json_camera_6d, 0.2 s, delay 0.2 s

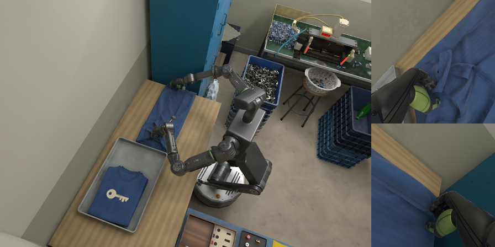R -97 -297 2161, -20 48 86, -91 -41 2, 25, tips 15 26 124, 21 66 125, 4 67 126, -13 66 122, -27 68 109. L -193 92 1890, 6 60 80, 88 35 -33, 25, tips 15 -26 124, 21 -66 125, 4 -67 125, -12 -67 122, -28 -69 109. Base. Camera 2490, 9 -53 -84
{"right": {"position": [-0.097, -0.297, 2.161], "rotation": [-0.365, 0.776, -0.514, -0.910, -0.414, 0.021], "gripper": 0.025, "thumb": [0.015, 0.026, 0.124], "index": [0.021, 0.066, 0.125], "middle": [0.004, 0.067, 0.126], "ring": [-0.013, 0.066, 0.122], "little": [-0.027, 0.068, 0.109]}, "left": {"position": [-0.193, 0.092, 1.890], "rotation": [0.477, -0.720, 0.504, 0.877, 0.353, -0.326], "gripper": 0.025, "thumb": [0.015, -0.026, 0.124], "index": [0.021, -0.066, 0.125], "middle": [0.004, -0.067, 0.125], "ring": [-0.012, -0.067, 0.122], "little": [-0.028, -0.069, 0.109]}, "base": [0.000, 0.000, 0.000]}

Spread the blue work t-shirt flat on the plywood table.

{"right": {"position": [-0.095, -0.301, 2.154], "rotation": [-0.365, 0.776, -0.514, -0.910, -0.413, 0.021], "gripper": 0.024, "thumb": [0.015, 0.027, 0.124], "index": [0.021, 0.067, 0.125], "middle": [0.004, 0.066, 0.126], "ring": [-0.013, 0.067, 0.122], "little": [-0.027, 0.069, 0.109]}, "left": {"position": [-0.190, 0.089, 1.882], "rotation": [0.476, -0.720, 0.505, 0.877, 0.352, -0.325], "gripper": 0.025, "thumb": [0.015, -0.027, 0.124], "index": [0.021, -0.067, 0.126], "middle": [0.004, -0.067, 0.125], "ring": [-0.012, -0.067, 0.122], "little": [-0.028, -0.069, 0.109]}, "base": [0.000, 0.000, 0.000]}
